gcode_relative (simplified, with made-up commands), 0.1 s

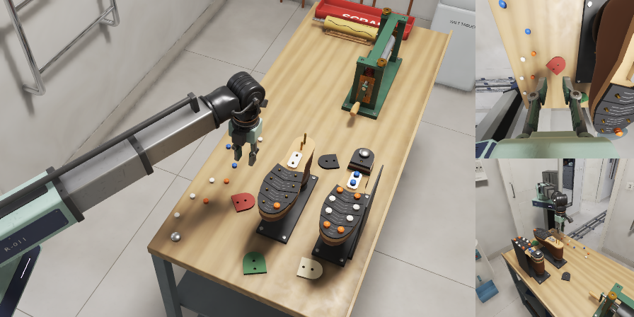R 625 500 168, 0 -1 -100, 95 -31 0, 29. Base. Camera 740 -410 1210, -10 65 -75, 99 13 -1

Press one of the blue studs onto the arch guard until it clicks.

G91 G1 X-7.8 Y18.3 Z-19.5
